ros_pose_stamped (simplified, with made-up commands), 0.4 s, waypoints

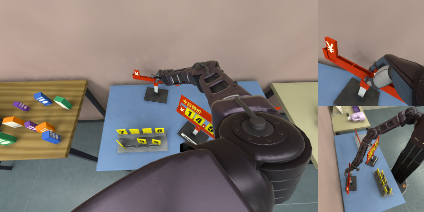R 607 -301 177, 29 31 -90, 79 -62 4, 8, tips 15 32 103, 17 53 107, 3 52 106, -10 62 102, -23 64 92. Base. Camera 104 -33 853, 42 -24 -87, -50 -87 0
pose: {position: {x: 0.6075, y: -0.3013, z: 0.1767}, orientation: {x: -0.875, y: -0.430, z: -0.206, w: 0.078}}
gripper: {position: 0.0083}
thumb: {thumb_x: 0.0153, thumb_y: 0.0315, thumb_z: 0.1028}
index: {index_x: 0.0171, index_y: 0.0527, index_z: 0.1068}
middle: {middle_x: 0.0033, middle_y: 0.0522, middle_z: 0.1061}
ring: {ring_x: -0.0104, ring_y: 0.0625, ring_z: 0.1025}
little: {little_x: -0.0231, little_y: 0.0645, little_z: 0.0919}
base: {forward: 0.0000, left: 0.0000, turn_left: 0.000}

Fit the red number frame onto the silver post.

pose: {position: {x: 0.6094, y: -0.3019, z: 0.1770}, orientation: {x: -0.875, y: -0.430, z: -0.206, w: 0.079}}
gripper: {position: 0.0000}
thumb: {thumb_x: 0.0135, thumb_y: 0.0383, thumb_z: 0.1010}
index: {index_x: 0.0166, index_y: 0.0442, index_z: 0.1054}
middle: {middle_x: 0.0026, middle_y: 0.0463, middle_z: 0.1056}
ring: {ring_x: -0.0105, ring_y: 0.0623, ring_z: 0.1025}
little: {little_x: -0.0231, little_y: 0.0644, little_z: 0.0919}
base: {forward: 0.0001, left: -0.0001, turn_left: 0.000}
